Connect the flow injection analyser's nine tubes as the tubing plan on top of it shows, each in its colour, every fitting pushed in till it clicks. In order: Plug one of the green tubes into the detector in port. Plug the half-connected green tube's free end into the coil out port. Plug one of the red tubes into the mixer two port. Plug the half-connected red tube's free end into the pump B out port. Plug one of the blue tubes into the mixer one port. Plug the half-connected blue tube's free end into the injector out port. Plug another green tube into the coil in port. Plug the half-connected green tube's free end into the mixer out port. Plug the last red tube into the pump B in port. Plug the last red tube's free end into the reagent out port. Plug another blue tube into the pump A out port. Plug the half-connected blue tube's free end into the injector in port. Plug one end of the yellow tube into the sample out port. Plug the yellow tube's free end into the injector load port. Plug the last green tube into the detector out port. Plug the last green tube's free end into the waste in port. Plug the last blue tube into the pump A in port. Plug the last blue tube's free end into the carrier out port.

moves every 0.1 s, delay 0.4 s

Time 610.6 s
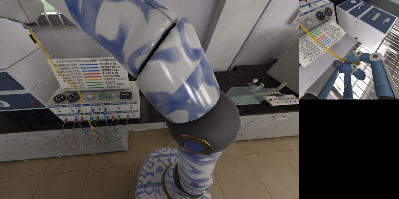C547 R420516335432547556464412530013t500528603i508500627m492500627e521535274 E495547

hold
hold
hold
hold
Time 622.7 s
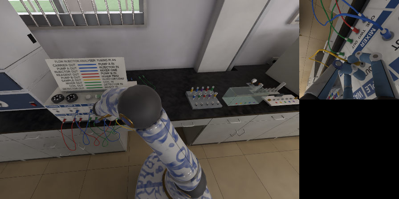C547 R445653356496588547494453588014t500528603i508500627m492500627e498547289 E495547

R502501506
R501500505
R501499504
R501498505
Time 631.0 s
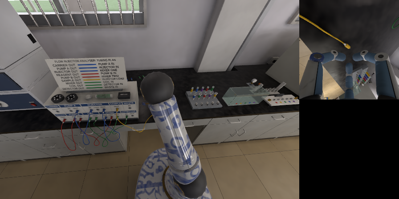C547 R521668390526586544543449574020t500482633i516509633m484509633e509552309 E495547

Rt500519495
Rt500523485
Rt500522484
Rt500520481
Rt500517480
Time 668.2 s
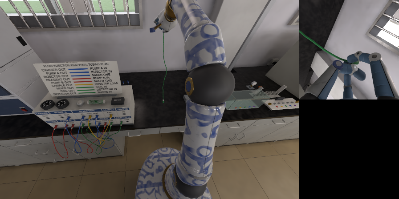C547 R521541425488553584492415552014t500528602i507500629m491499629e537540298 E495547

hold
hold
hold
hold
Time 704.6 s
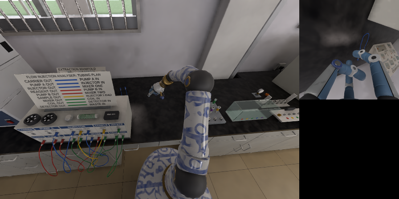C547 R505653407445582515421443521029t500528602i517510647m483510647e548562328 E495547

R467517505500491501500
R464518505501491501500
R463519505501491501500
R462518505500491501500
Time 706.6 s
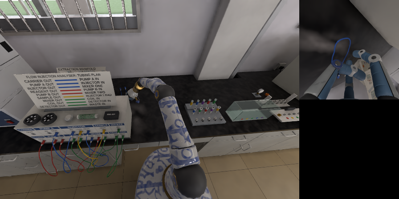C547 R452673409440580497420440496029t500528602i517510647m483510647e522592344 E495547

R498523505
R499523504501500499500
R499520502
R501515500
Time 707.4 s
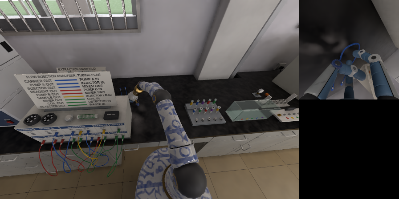C547 R451685411441581497419441496029t500528602i517510647m483510647e519601345 E495547

R538502484499508498500i503492499m500489498e525471493
R538502482499509498500i503490499m501488498
R538502480499510498500i503490498m501487497
R537503479499510498500
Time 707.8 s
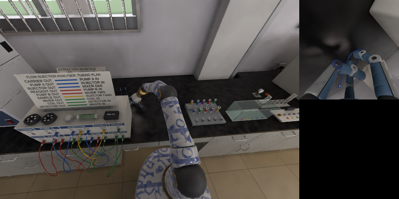C547 R459686408441581500419441499030t500528602i516512647m483513647e525594345 E495547

R537503478498512497500
R536503477498513497500
R535504476498513497500
R534504475498513498500
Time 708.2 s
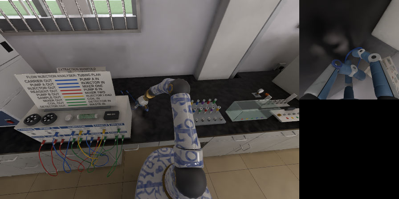C547 R476685401443582509419442511027t500528602i517506646m483507646e536581341 E495547

R533503474498513497500
R533503473498513497500
R532503472497513497500
R531503472497514497500
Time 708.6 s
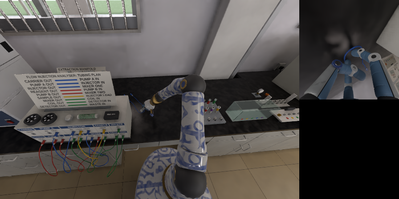C547 R489685393447583518421444525027t500528602i518505645m484505645e548572336 E495547

R530503472497514497500
R530502471497513497500
R527502474497511497500
R521501480497510497500
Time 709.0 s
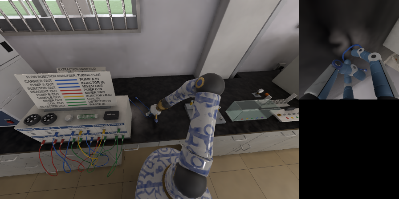C547 R505685382455585527427448543026t500528602i518504645m484504645e559566328 E495547

R510494491498506498500i496512502m498513503
R499485500i495516504m496521505
R494475504i496511502m498514503
R496468504i500499500m500499500
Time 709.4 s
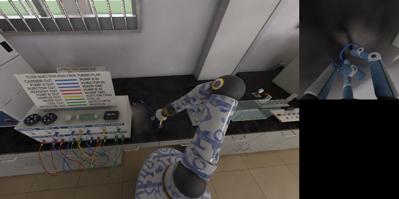C547 R516685371464588532434452557026t500528602i519503645m485502644e570562321 E495547

R498469503i502494499m501492499e463472478
R498475502i502495499m501493499
R499486501
R500495500
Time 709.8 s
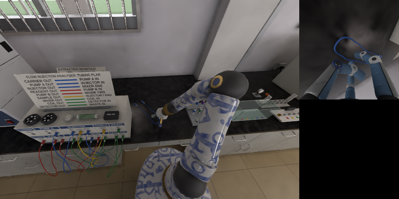C547 R517677371466588532435453560034t500528602i515516648m482518648e564555315 E495547

hold
hold
hold
hold
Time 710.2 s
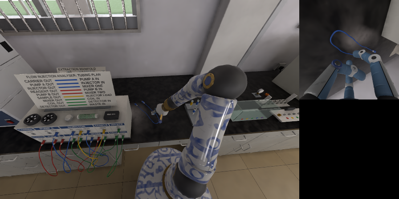C547 R516668371466588532435453560029t500528602i516510647m483510647e553546308 E495547

R496501509t500479520i512506498m489506498
R491501519t500454530i520511497m481511496
R485502528501500501500i513507491m487507490
R481502534i502501487m498502487
R479503539502500501500t500485502i494497490m505497490
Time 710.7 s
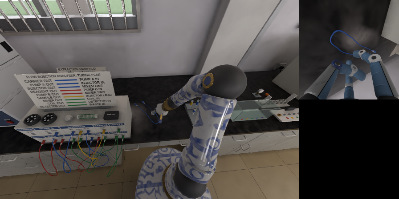C547 R516668371466588532435453560029t500528602i517510647m483510647e552546308 E495547

R477503542t500492500i492495495m508495495
R478504539502501501500t500501501i491495499m509495499
R479505533t500502500i492495499m508495499
R481506529t500508495i490494493m510494493
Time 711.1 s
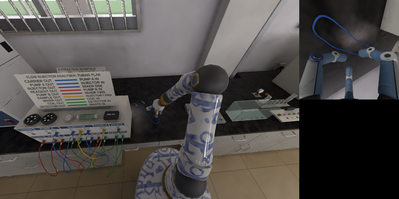C547 R510669382465588532436452560039t500485632i530517638m471517637e547550315 E495547

R482507525501500501500t500516490i482489485m518490485
R483509523502500501500t500519487i479488481m521488481
R483509522t500493505i505503507m495503507
R484509520t500490507i508505509m492504509
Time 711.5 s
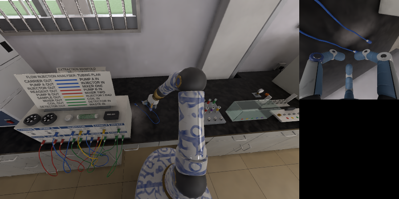C547 R500671400464587533436451559025t500480632i519511632m481511632e538557324 E495547

R485508517501500501500t500491507i508505508m492505509
R492505510m496502503
hold
R500499500
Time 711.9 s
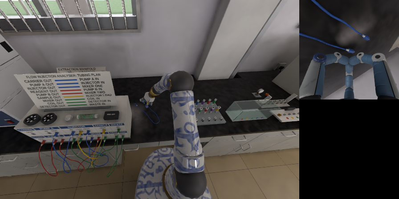C547 R492675410463586534437450559006t500488628i509505627m491506627e532565330 E495547

hold
Rt500505504
Rt500512504
Rt500519495
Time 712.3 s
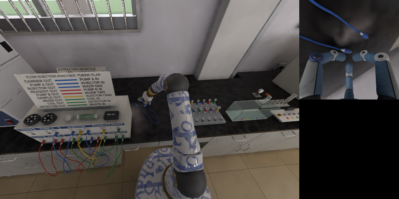C547 R489677413462586535437449558019t500482633i515509632m485509632e530569333 E495547

Rt500523485
Rt500522483
Rt500520481
Rt500517481
Rt500512484
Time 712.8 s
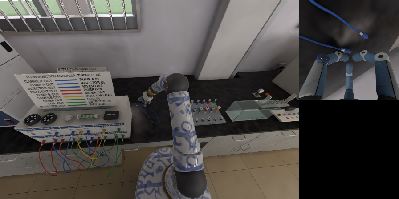C547 R489677413462586535437449558011t500494635i515509632m485509632e530569333 E495547

hold
hold
R502508499500501500500t500501499
R505515498500503500500t500501500
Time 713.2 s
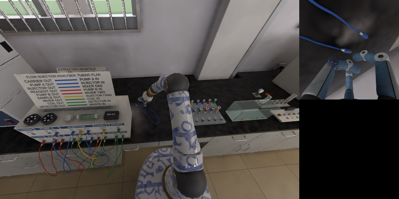C547 R489677413462586535437449558022t500522611i515509632m485509632e530569333 E495547

R505519498
R503520498500502500500
R501518498t500500499
R500513498
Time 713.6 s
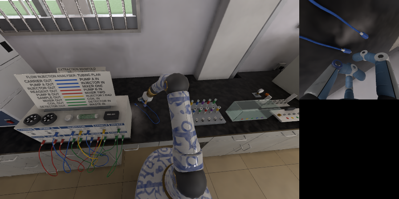C547 R489678413463586535437449559026t500528602i515509632m485509632e530569334 E495547

R501506500t500499499
hold
hold
Rt500500501
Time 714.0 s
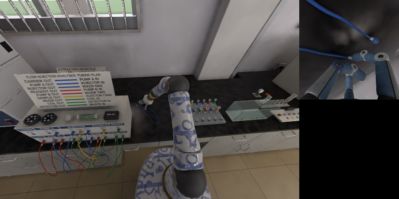C547 R491685412464586536439449561027t500529602i515509632m485509632e532574337 E495547

hold
Rt500501501
Ri492495502m508495502
Ri490494499m510494499
Rt500499499i486492489m514492489
Ri486492488m514492488
Ri486494487m514494487
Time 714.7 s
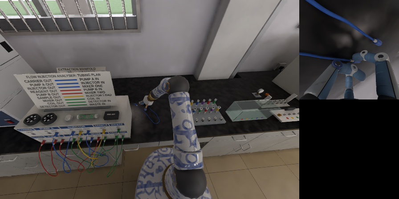C547 R491688412464586536439449561026t500528602i515509632m485509632e533575337 E495547

Ri485497487m515497487
Ri484499487m516500487
Rt500501501i484500488
hold
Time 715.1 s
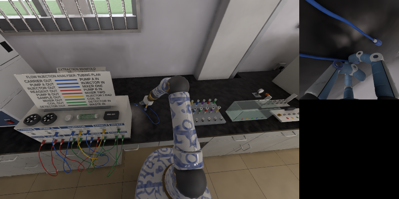C547 R491688412464586536439449561014t500528601i508501630m491501630e533575337 E495547

hold
R500487498e494490494
R501474497
R502465496501501500500
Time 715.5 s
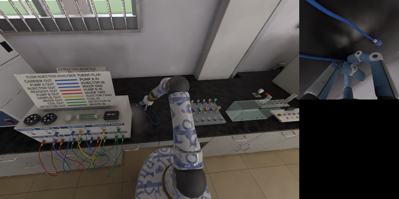C547 R491688412464586536439449561013t500528601i508500628m492500628e533575337 E495547

R503460496501503501500
R505452495501506501500
R507444494501508501500
R507441494502509501500
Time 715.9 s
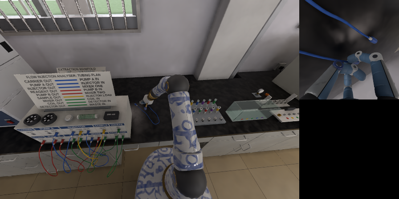C547 R491683412463586536439448561014t500529602i508500628m492500628e531571335 E495547

R508439495502509502500
R508439495502509502500
R509440494502508502500
R508442494503508502500
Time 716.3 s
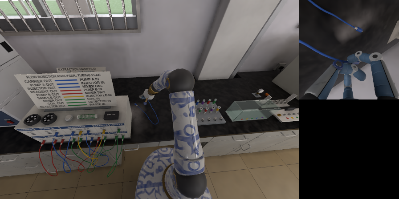C547 R493663409465584541445446564014t500529602i508500628m492500628e530558324 E495547

R508444494504508501500
R508445494504508501500
R509445494504507502500
R509445495504507502500
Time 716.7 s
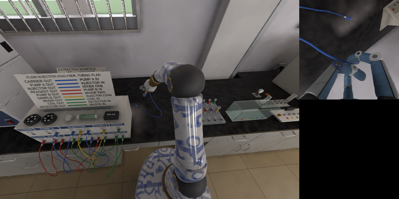C547 R496640407468582547454443568014t500529602i508500628m492500628e528545307 E495547

R509445494504507502500
R508446494504507502500
R508447494504507501500
R507453495504506501500
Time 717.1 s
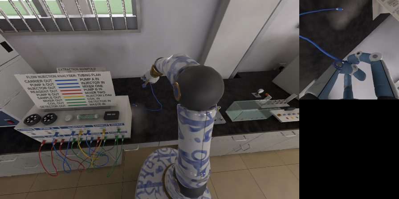C547 R500613404472578556465437569014t500529602i508500628m492500628e529539293 E495547

R507459495503506501500
R507462495503505501500
R508463496504504501500
R508464496504504501500
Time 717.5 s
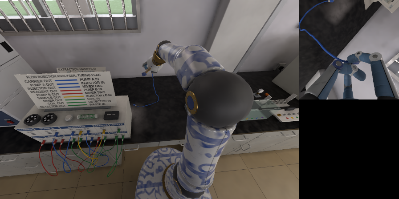C547 R504590402476573564474432568014t500529602i508500628m492500628e533535282 E495547

R508465495503504501500
R508465494503504501500
R508465493503504500500
R509466490503504500500
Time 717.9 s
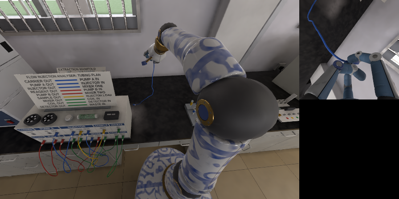C547 R507573400480569569480428566014t500529602i508500628m492500628e535534277 E495547

R511468487503504501500
R512470484502504501500
R513471482501503500500
R513472481501503500500
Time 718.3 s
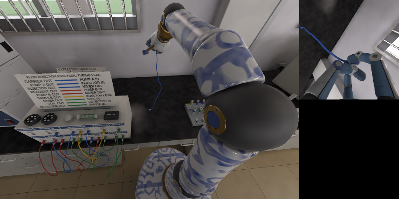C547 R511558397483566573485425564014t500529602i508500628m492500628e537534273 E495547

R513472480501503500500
R513472479501503500500
R513473479501503500500
R512474477501503500500
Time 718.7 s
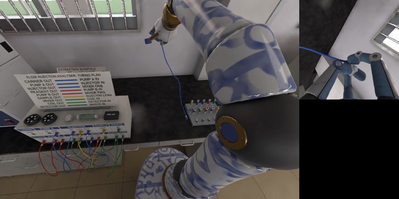C547 R516544390486563576489423562014t500529602i508500628m492500628e540533268 E495547

R511475476
R510475474500502500500e508502493
R509476474
R510476473
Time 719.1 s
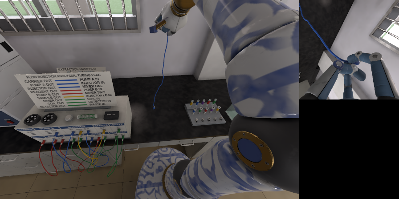C547 R521534383489562578491422561014t500529602i508500628m492500628e543533263 E495547

R509477474499502500500
R508480477
R506484482
R504491490
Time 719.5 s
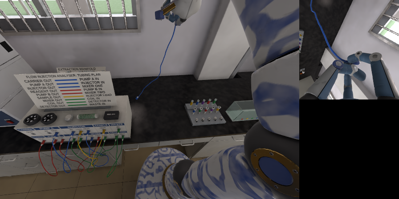C547 R527522370491561579494421561014t500529602i508500628m492500628e546534259 E495547

R501497497
hold
hold
hold
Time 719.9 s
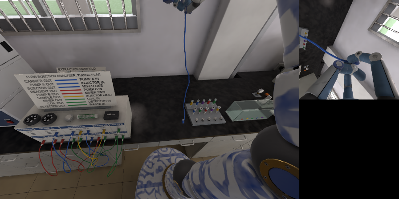C547 R530514361493562578495421561014t500529602i508500628m492500628e547534257 E495547

hold
hold
hold
hold
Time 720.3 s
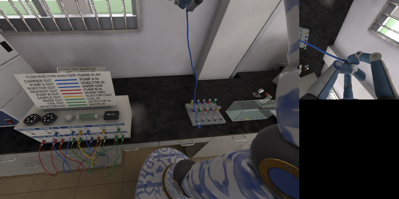C547 R531513360493562578495421562014t500529602i508500628m492500628e547534257 E495547

hold
hold
hold
hold
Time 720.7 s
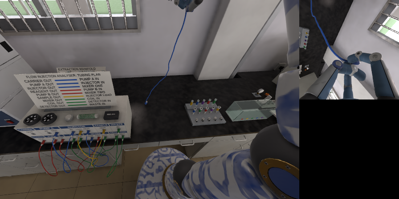C547 R531513360493562578495421562014t500529602i508500628m492500628e547534257 E495547

hold
hold
hold
hold
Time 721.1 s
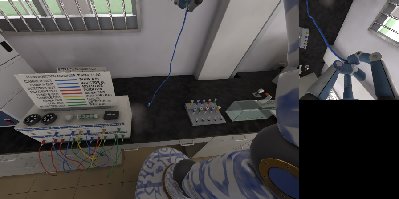C547 R531513360493562578495421562014t500529602i508500628m492500628e547534257 E495547

hold
hold
hold
hold
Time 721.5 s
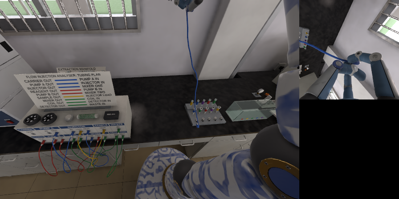C547 R531513360493562578495421562014t500529602i508500628m492500628e546534257 E495547

hold
hold
hold
hold
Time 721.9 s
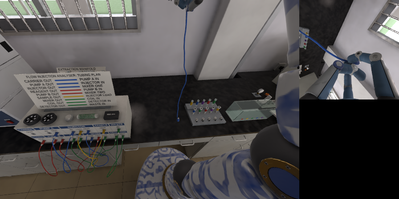C547 R531513360493562578495421562014t500529602i508500628m492500628e546534257 E495547

hold
hold
hold
hold
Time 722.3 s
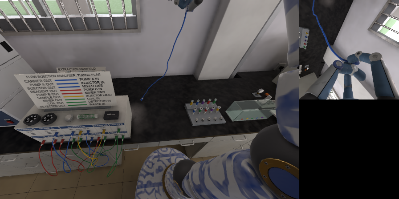C547 R531513360493562578495421562014t500529602i508500628m492500628e547534257 E495547

hold
hold
hold
hold
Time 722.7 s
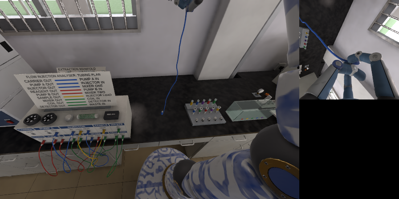C547 R531513360493562578495421562014t500529602i508500628m492500628e547534257 E495547

hold
hold
hold
hold
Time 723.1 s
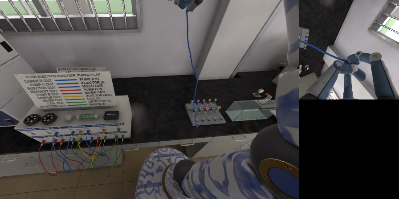C547 R531513360493562578495421562014t500529602i508500628m492500628e546534257 E495547

hold
hold
hold
hold
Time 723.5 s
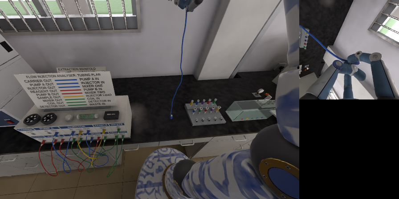C547 R531513360493562578495421562014t500529602i508500628m492500628e547534257 E495547

hold
hold
hold
hold
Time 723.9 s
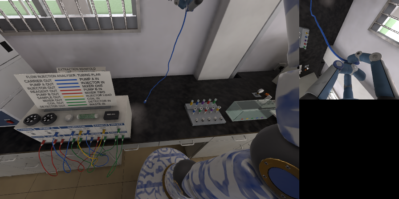C547 R531513360493562578495421562014t500529602i508500628m492500628e547534257 E495547

hold
hold
hold
hold
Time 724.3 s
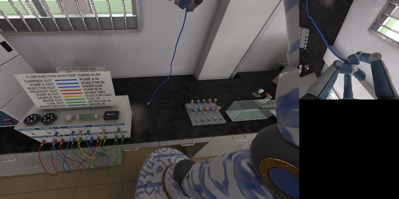C547 R531513360493562578495421562014t500529602i508500628m492500628e547534257 E495547

hold
hold
hold
hold
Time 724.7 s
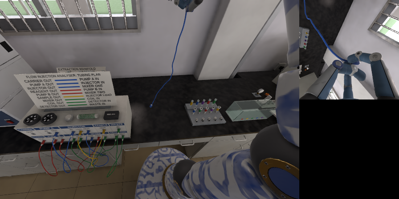C547 R531513360493562578495421562014t500529602i508500628m492500628e547534257 E495547

hold
hold
hold
hold
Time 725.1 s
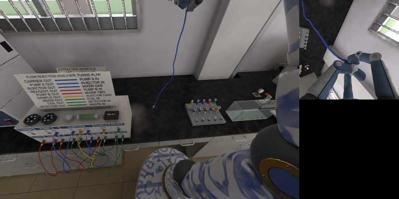C547 R531513360493562578495421562014t500529602i508500628m492500628e547534257 E495547

hold
hold
hold
hold
